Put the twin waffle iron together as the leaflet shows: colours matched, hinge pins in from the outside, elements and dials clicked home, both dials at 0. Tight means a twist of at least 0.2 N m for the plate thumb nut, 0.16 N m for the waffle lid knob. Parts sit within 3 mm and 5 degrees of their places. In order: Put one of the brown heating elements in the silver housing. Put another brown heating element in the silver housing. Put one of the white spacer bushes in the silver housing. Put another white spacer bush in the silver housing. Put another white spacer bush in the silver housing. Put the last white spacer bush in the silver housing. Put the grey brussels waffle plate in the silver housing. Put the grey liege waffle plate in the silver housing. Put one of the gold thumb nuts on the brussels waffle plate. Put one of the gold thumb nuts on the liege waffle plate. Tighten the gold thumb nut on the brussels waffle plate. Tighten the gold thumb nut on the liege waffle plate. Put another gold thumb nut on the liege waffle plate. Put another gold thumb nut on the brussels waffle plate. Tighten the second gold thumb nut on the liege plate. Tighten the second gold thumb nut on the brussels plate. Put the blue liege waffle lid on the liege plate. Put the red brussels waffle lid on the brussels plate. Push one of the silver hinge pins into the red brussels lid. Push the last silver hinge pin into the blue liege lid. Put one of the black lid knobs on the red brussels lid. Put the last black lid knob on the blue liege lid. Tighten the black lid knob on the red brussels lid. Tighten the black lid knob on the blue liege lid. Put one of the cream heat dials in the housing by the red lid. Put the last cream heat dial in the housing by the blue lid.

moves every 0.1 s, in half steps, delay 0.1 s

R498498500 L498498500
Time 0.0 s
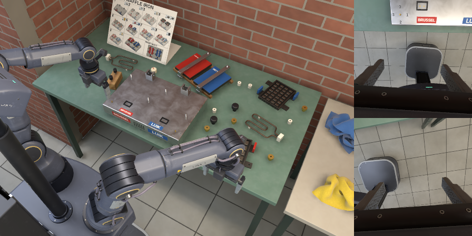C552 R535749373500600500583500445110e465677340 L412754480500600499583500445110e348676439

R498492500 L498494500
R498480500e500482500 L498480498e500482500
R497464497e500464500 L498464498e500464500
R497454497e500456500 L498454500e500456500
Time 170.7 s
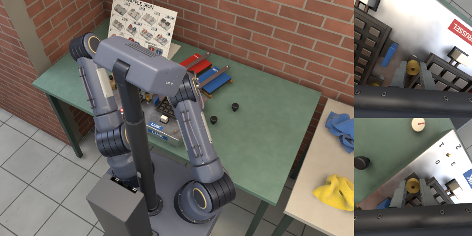C552 R507795482500600500410500456036e502689420 L460795508500600500400500507036e419684467

R499500496
hold
hold
hold
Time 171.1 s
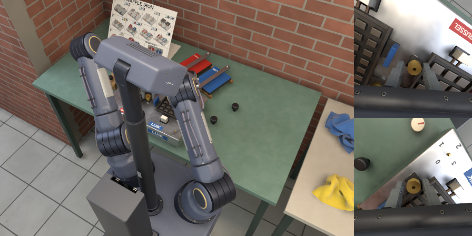C552 R507795482500600500410500457036e502689420 L460795508499600500400500508036e419684467

hold
R500470498 L500472498
R505444497 L500444498
R521438496 L501432496502492498500
R544452495 L501440496502480500500
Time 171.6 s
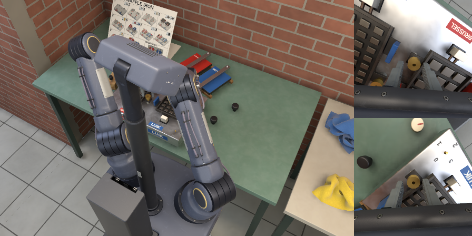C552 R507788482500600500410500457036e504684417 L460787508500600500400500507036e418680462

R571456495 L500436498500466500500
R590456493 L500428498500454500500
R598460492 L501438496500456500500
R600462491 L501456496500466500500
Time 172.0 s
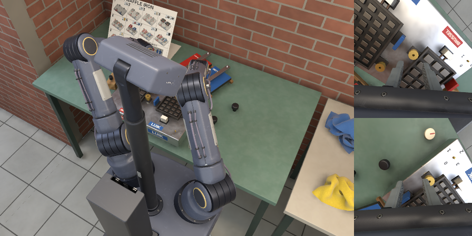C552 R523778482500600500410500457036e513679414 L460773508500600501402500480036e418674454

R600464493 L500478498500482500500
R593466493 L500492498
R573474495 L500498498
R553480493
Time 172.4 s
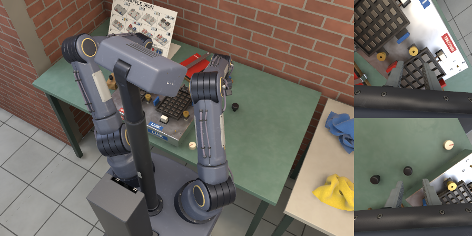C552 R543771481499600500410499457036e524677414 L460769508500600501405500469036e418673453

R528488496
hold
hold
hold
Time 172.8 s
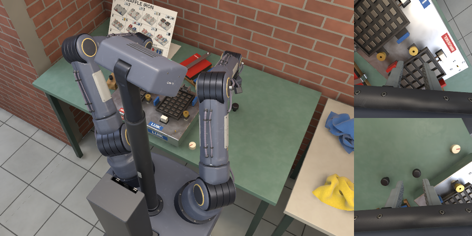C552 R549769480500600500410500457036e525677413 L460769508500600501405500469036e418673453

hold
hold
B500500497
B500499489
B500497477
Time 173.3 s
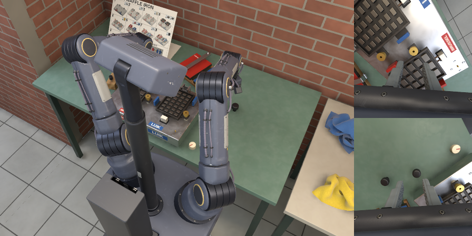C552 R549769480500600500410500457036e526677413 L461769508500600501405500469036e419674454

B499495464
B499494453
B499493443
B499492436
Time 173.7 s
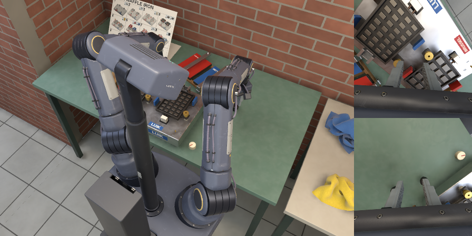C552 R563769469500600500405500468036e533677404 L479769508500600501402500481036e433673459

B499491430
B499491426
B499490421
B498490423
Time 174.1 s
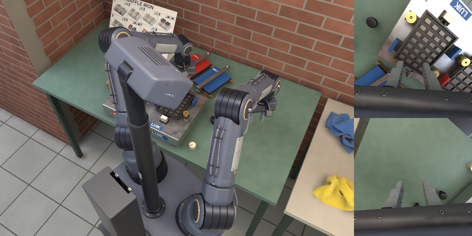C552 R584769447500600500401500489036e541677389 L511769502500600501400500502036e455673464

B498491424
R499498496 B499492430
B499492435
B499493445
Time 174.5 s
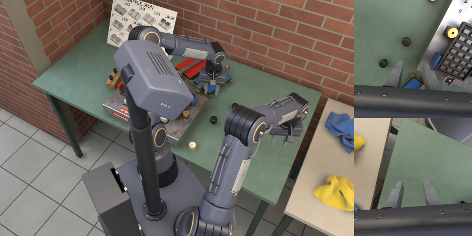C552 R601769419500600500401500511036e546677372 L541769489500600501403500524036e478673464

B499494454
B500495465
B500497476
B500499488
